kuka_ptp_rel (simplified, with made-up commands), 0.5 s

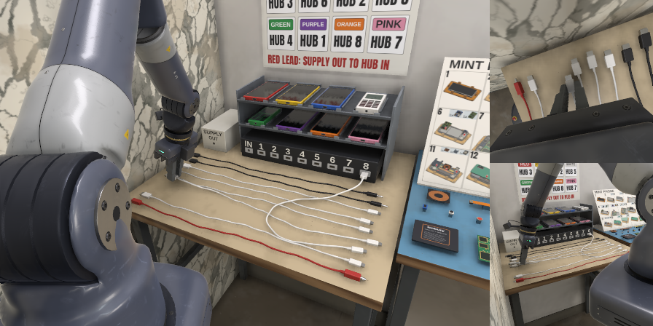R joints -1 56 84 28 35 -85, 568 70 30, 13 27 -95, 90 -44 -1, 15. Torso joints 520. Base. Camera -161 -203 471, 87 10 -49, 7 -100 -7

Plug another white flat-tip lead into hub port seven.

PTP_REL {A1 4.59, A2 -0.24, A3 -8.90, A4 -6.68, A5 4.37, A6 21.10}
GRIP(0.0)
